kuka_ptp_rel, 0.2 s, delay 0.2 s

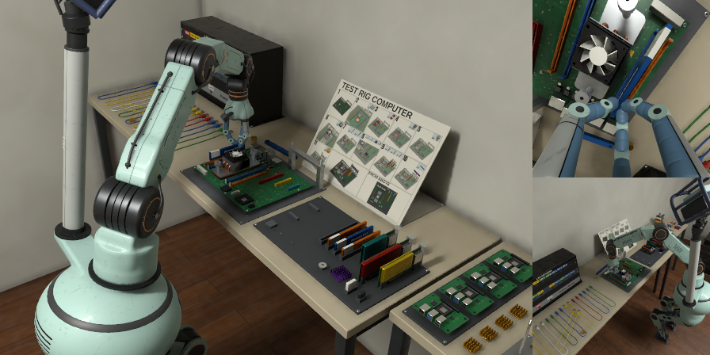R joints -35 35 72 -8 68 -52, 465 321 67, -5 -5 -100, 1 100 -5, 2, tips 0 -13 146, 6 4 145, -4 4 146. Torso joints 156. Base. Camera -385 -991 891, 50 69 -52, 81 -59 0

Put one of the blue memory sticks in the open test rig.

PTP_REL {A1 -0.09, A2 -0.31, A3 0.96, A4 -0.12, A5 -0.84, A6 0.15}
GRIP(8.4)
